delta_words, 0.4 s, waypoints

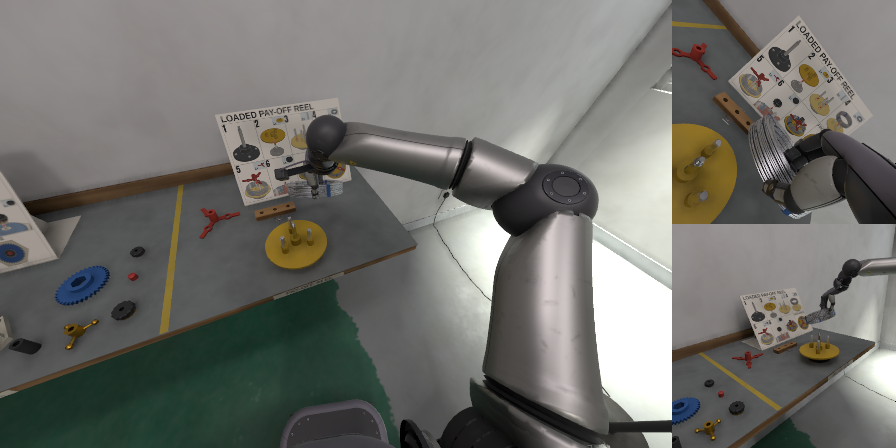R -54 350 431, 0 100 -3, -29 3 96, 15, tips 14 30 104, 15 60 105, 3 55 107, -11 58 103. Base. Head -7 47. Camera 549, 0 73 68, 100 0 0

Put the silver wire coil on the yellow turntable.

R left 44 up 15 near 63 tipaway 1 ccw 4 close 15t499530485i501479493m501486493r501492497 B500500500
